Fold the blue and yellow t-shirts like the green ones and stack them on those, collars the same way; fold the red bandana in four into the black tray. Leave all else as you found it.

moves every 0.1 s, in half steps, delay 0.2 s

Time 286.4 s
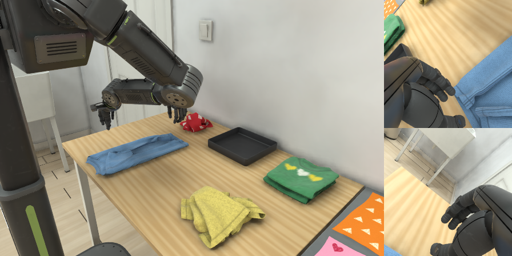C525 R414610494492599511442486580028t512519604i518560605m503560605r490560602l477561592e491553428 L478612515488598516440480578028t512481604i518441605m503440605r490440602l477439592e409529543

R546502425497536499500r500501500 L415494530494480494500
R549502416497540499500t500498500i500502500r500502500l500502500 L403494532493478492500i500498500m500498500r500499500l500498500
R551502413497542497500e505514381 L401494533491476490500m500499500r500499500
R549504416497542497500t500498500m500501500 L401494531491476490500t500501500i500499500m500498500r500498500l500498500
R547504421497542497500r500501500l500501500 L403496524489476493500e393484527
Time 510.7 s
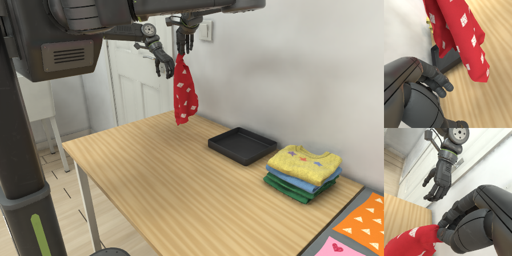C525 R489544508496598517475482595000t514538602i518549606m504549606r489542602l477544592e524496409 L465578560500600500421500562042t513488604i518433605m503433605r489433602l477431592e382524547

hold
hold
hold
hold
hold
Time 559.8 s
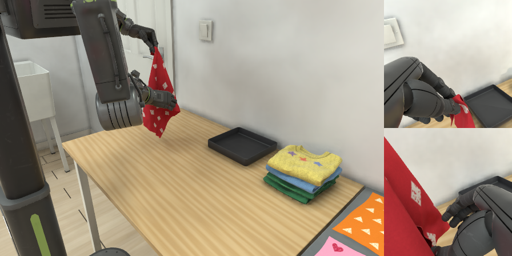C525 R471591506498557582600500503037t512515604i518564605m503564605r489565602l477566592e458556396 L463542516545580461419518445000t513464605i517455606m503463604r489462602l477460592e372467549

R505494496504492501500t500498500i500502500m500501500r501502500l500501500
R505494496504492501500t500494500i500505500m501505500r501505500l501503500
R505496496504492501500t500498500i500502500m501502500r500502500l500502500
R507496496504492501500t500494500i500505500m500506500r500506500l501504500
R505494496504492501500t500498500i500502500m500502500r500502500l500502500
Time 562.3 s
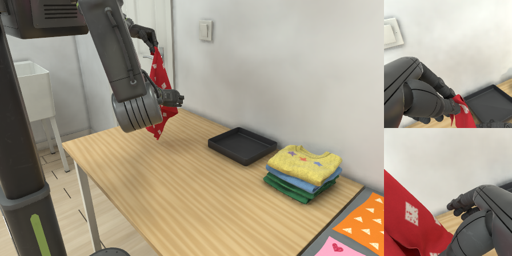C525 R474587506480547586597500522080t512493604i518586605m503586605r489586602l477584588e469554390 L463542516545580461419518445000t513464605i517455606m503463604r489462602l477460592e372467549

hold
hold
Rt500501500i500501500m500499500l500502499
R500500500500504500500t500502500i499500500r500496500l500498501
R498500501497508499500t500507502i499497501m500498501r500495500l500496502
R497502503496512499500t500502500i500499500m500498500r500499500l500499500
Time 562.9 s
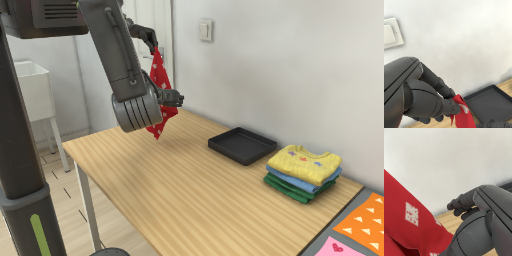C525 R474587506480547586597500522080t512494604i518586605m503585605r489586602l477586587e469554390 L463542516545580461419518445000t513464605i517455606m503463604r489462602l477460592e372467549

R497502503494512500500t500504500i500497500m500495500r500496500l500499501
R497502503493512498500i500499499
R497502503493512498500t500502499i500498499m500495500l500495503
R497502503493514498500t500503500i500496499m500496500r500497500l500497501
R497502503494514500500t500505501i500504499m500499500l500496502
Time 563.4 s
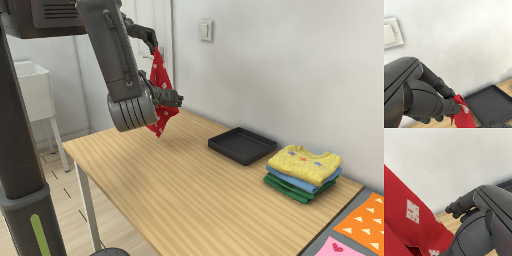C525 R474588507487550585599500515068t513499605i517580607m503580605r490580602l477583588e466555392 L463542516545580461419518445000t513464605i517455606m503463604r489462602l477460592e372467549

R497502503496514499500t500502500i500507498m500498500l500501500
R496502501496516499500t500504500i500502499m500495500r500496500l500496502
R498502501496518499500t500501499i500492499r500496500l500497501
R497502499496518499500t500503500i500490500m500495500r500496500l500495502
R497502499496518501500t500504500i500491499m500496500r500495500l500495501
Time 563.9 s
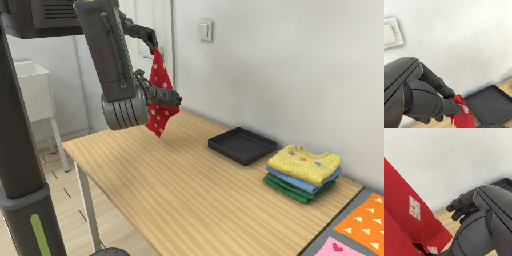C525 R474589508495554584600500506062t513504605i517581606m503575605r490576602l476578591e461556396 L463542516545580461419518445000t513464605i517455606m503463604r489462602l477460592e372467549

R496504499496518501500i500502500m500498500
R496504501496518501500t500511499i500499500m500497499r500496500l500497500e480502523
R496502501497518499500t500502500i501496500m500496500r500497500l500498499
R496502501497518499500t500504500m500495500r500496500l500496500
R496502501496518499500t500502500i500501500m500499500
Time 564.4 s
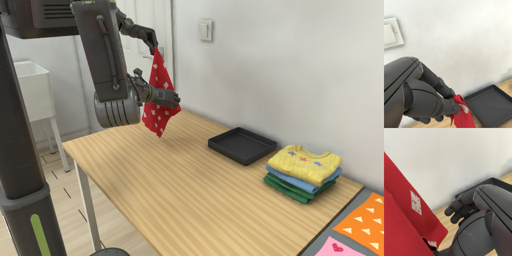C525 R474589508504556583600500494051t513509605i517574606m503570605r490570602l477572592e456557399 L463542516545580461419518445000t513464605i517455606m503463604r489462602l477460592e372467549

Rt501511499i500498500m500498500r500497500l500497500
Rt500499500i500499500m500499500l500499500
Rt500506499i500493499m500497500r500496500l500496500
Rt499495500i500497500m500499500r500500499l500501500
Ri500498500r500501500
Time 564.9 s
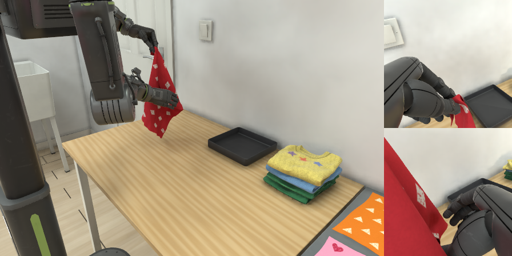C525 R474590509513558581599500484038t513516604i518569605m504566605r490566602l477567592e452557403 L463542516545580461419518445000t513464605i517455606m503463604r489462602l477460592e372467549

Rm500501500r500502500
hold
hold
hold
hold
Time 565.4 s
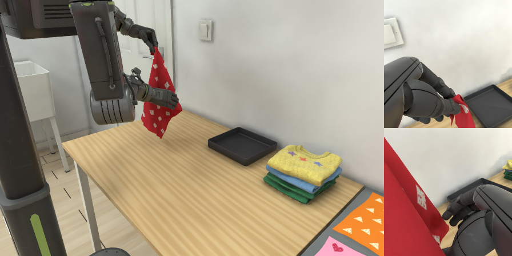C525 R474590509513558581599500484040t512513604i518566605m504566605r490566602l477568592e452557403 L463542516545580461419518445000t513464605i517455606m503463604r489462602l477460592e372467549

hold
hold
hold
hold
hold
hold
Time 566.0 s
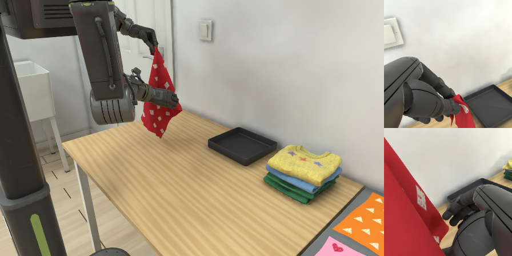C525 R474590509513558581599500484040t512513604i518566605m504566605r490566602l477568592e452557403 L463542516545580461419518445000t513464605i517455606m503463604r489462602l477460592e372467549

R499500498t500503500i500497500m500497500r500497500l500497500
R497500499500502500500t501506500m500499500r500494500l500494500
R496500499502504499500t500502500i500498500m500498500r500498500l500499500
R496500501t500504500i500495500m500495500r500495500l500496500
R494500502500504500500t500504500i500495500r500496500l500496500
R496500501500504500500t500504500i500495500m500495500r500495500l500496500
R496498501500504500500t500504500i500495500m500495500r500495500l500495500
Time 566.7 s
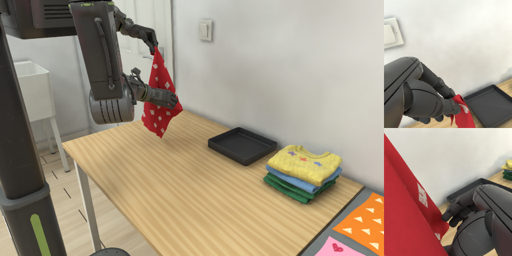C525 R473590509514557581599500483034t513516604i518563605m504563605r490562602l477564592e451557404 L463542516545580461419518445000t513464605i517455606m503463604r489462602l477460592e372467549

R496498499500504500500t500503500i500495500m500495500r500495500l500495500
R496498499500504500500t500503500i500495500m500495500r500495500l500495500
R496500499t500506500i500495500m500495500r500495500l500494500
R496500501501504502500t500504500i500495500m500495500r500495500l500494500
R496500501t500504500i500494500m500495500r500495500l500494500
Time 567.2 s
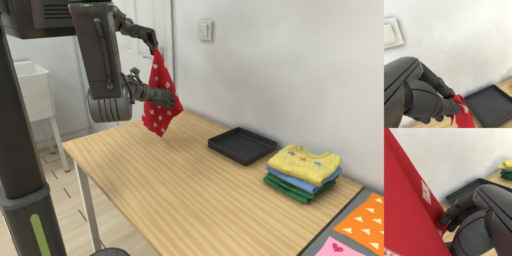C525 R472590510516558580598499480020t513522604i518554605m504555605r490554602l476556592e450556406 L463542516545580461419518445000t513464605i517455606m503463604r489462602l477460592e372467549

R496500501500504500500t500504500i500494500m500495500r500494500l501494500
R496500501t500504500i500494500m500495500r500494500l501494500
Rt500504500i500494500m500495500r500494500l500494500
R497498499500502500500t500504500i500494499m500495500r500494500l500494500
Rt500504500i500494498m500495500r500494500l500494500
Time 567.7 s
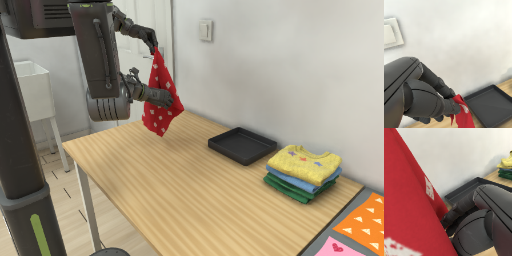C525 R472590511518558580598500478006t513528604i518547606m504548605r490546603l477547592e449556407 L463542516545580461419518445000t513464605i517455606m503463604r489462602l477460592e372467549

Rt500505500i500495498m500495500
Rt500505500m500495500
Rt500506500m500496500
Rt500507499
Rt500508499i499497499m500498499
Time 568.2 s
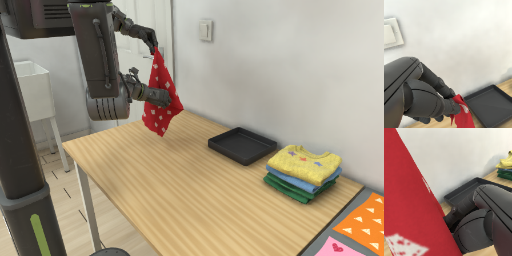C525 R471590511519558579597500477000t512531605i518542605m504541606r490538603l477540592e448556408 L463542516545580461419518445000t513464605i517455606m503463604r489462602l477460592e372467549

Rt502516494i499494498m500495497
Rt503525489i498489496m501492496
Rt504530484i498485493m501491495
hold
hold
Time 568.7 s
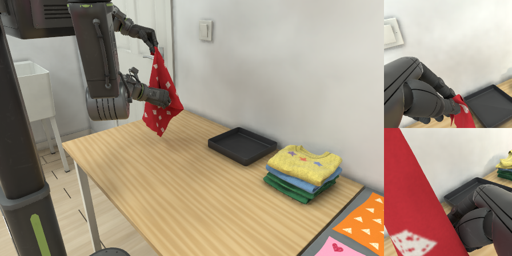C525 R471590511519558579597500477000t512535605i518542606m503539606r490538603l477540592e448556408 L463542516545580461419518445000t513464605i517455606m503463604r489462602l477460592e372467549

Rt504528486
hold
hold
hold
hold
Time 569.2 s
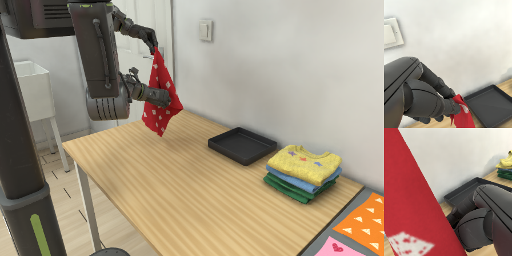C525 R471590511519558579597500477000t512536605i517543606m504539606r490538603l477540592e448556408 L463542516545580461419518445000t513464605i517455606m503463604r489462602l477460592e372467549

hold
Ri499484493
hold
hold
hold
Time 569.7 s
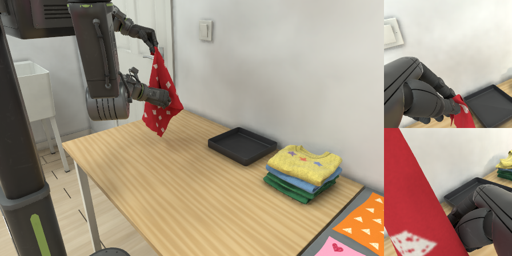C525 R471590511519558579597500477000t512536605i517543606m504539606r490538603l477540592e448556408 L463542516545580461419518445000t513464605i517455606m503463604r489462602l477460592e372467549

R503498495500498500500
R504496492500496500500
R509492487499490498500
R513488481499486498500
R520484475497480497500
R522478470497476497500
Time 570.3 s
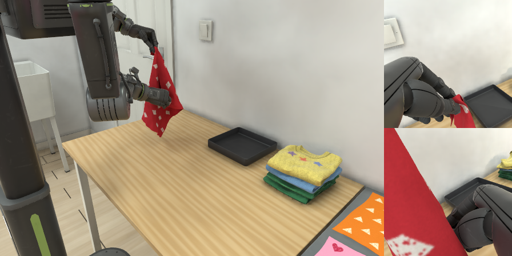C525 R472590511518558580598500478000t512536605i517543606m504539606r490538603l477540592e449556406 L463542516545580461419518445000t513464605i517455606m503463604r489462602l477460592e372467549

R525476467495472497500
R527474465495470497500
R528472462494468495500e572488442
R530472461494468495500
R528472462496468495500
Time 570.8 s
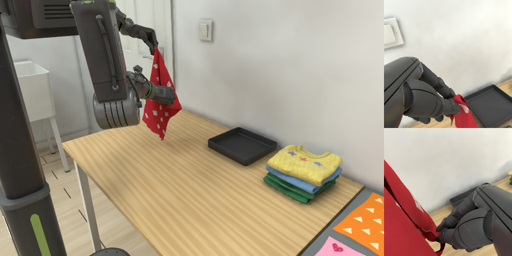C525 R476586505505560580600498495000t512536605i517542606m504539606r490538603l477540592e457557397 L463542516545580461419518445000t513464605i517455606m503463604r489462602l477460592e372467549

R527476465497470497500
R524478470497472497500
R519482473497476497500
R514486479497482497500
R508490485
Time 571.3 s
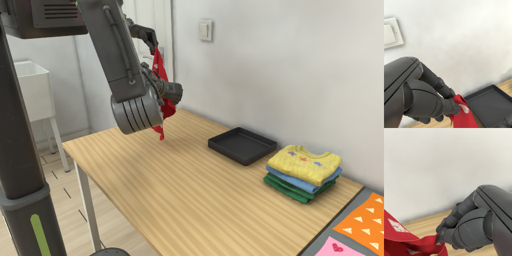C525 R481582498491563577599495516000t512536605i517543606m504539606r490538603l477540592e471553386 L463542516545580461419518445000t513464605i517455606m503463604r489462602l477460592e372467549

hold
R503496495500496500500
R501498497500498500500
hold
hold
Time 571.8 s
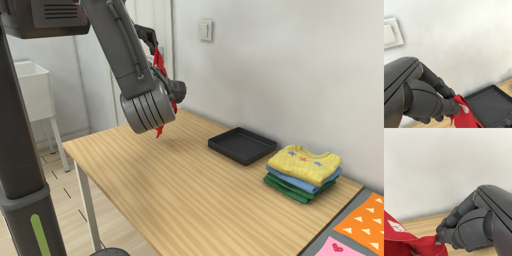C525 R482580496485564575597494524000t512536605i517543606m504539606r490538603l477540592e476550382 L463542516545580461419518445000t513464605i517455606m503463604r489462602l477460592e372467549

hold
hold
hold
hold
hold
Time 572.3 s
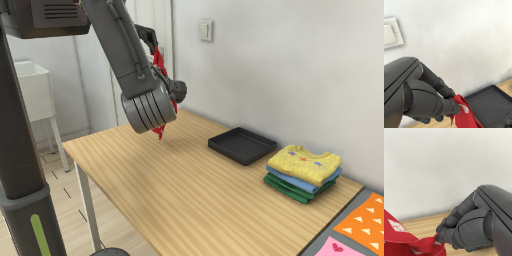C525 R483580496485564575597494524000t512536605i517543606m504539606r490538603l477540592e476550382 L463542516545580461419518445000t513464605i517455606m503463604r489462602l477460592e372467549

hold
hold
hold
hold
hold
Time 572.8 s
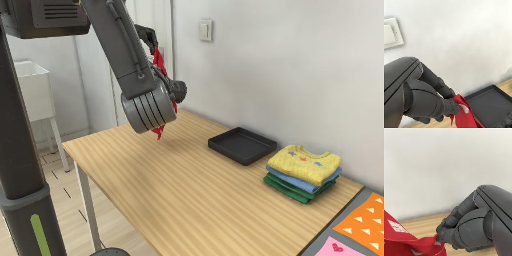C525 R483580496485564575597494524000t512536605i517543606m504539606r490538603l477540592e476550382 L463542516545580461419518445000t513464605i517455606m503463604r489462602l477460592e372467549

hold
hold
hold
hold
hold
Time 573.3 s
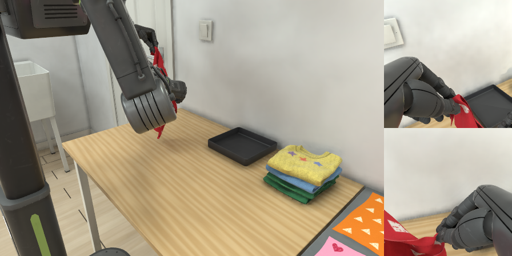C525 R483580496485564575597494524000t512536605i517543606m504539606r490538603l477540592e476550382 L463542516545580461419518445000t513464605i517455606m503463604r489462602l477460592e372467549

hold
hold
hold
hold
hold
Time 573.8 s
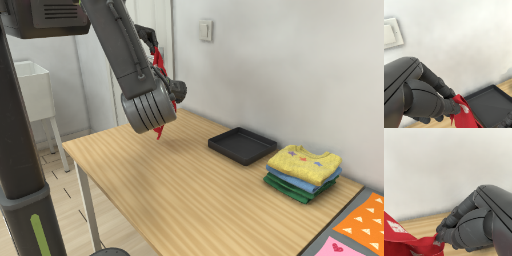C525 R483580496485564575597494524000t512536605i517543606m504539606r490538603l477540592e476550382 L463542516545580461419518445000t513464605i517455606m503463604r489462602l477460592e372467549

R499496498 L498500501
R499496498497498497500 L499502503503502501500
R502492499494494495500 L497504505504506501500
R504490501491490492500 L497508509507510502500
R505486503490488488500 L494512514509514501500
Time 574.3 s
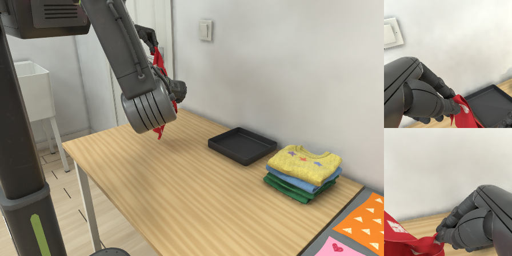C525 R483580496485564575597494524000t513536605i517543606m504539606r490538603l477540592e477550382 L463543517545581461419518445000t513464605i517455606m503463604r489462602l477460592e372467549

R508482504487484485500 L493514519511516503500e485510500
R508478506482482483500 L490518522511518503500
R509476508480478481500 L489520524514522504500
R511472507479476479500e558472526 L488524529516524505500
R511470509476474478500e561468529 L489526533518526505500
